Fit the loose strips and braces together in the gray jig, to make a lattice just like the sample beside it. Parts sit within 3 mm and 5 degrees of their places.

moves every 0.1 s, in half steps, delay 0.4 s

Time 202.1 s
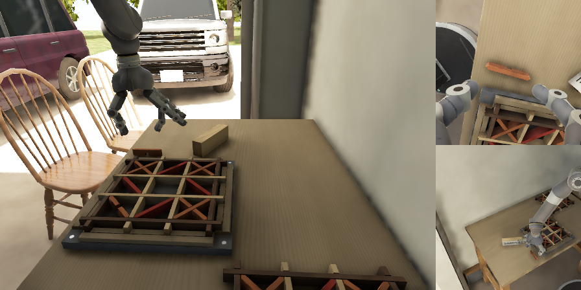C527 R441577436504600499598496521073t500446676i530623659m500543678r470622659e406422400

R490500500502438500500t500512500m500489500e512504469
R490500500504438499500t500513500m500495500e515504466
R490500500504438501500t500513500m500496500
R490504500502438502500t500503499m500498499
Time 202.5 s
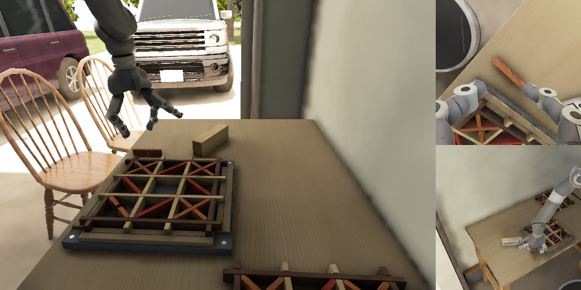C527 R439577436505600502576494565048t500458676i530623659m500529678r470622659e407422395

R492518500502448500500t500503499i500499500m500492498r500500499
R494532499502460500500t500504500i500502498m500499500r500503497
R498534500502476502500r500503497
R500526500t500505500
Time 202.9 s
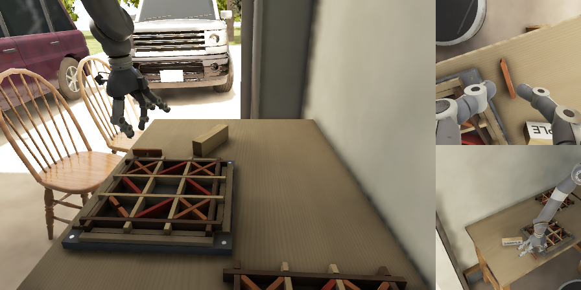C527 R437577436503600507536492593026t500472676i530623659m500521678r470622659e411423388

R500514498500500500500t500501499i500503497m500499499
Rt500503499i500499500m500494498r500501499
Rt500502500i500504496m500501500r500505496
Ri500503497
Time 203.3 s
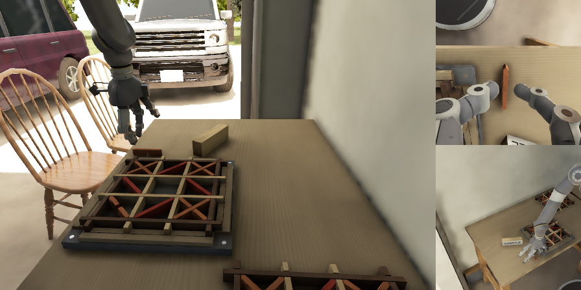C527 R436583436501600509511491599020t500475676i530621660m500519678r470620661e416427386

R500502500t500502500i500506494m500502501
R508512500i500504496m500497500r500502498
R516524499t500501500i500506495m500500501r500502498
R514534497t500502499i500505496m500497499r500501499
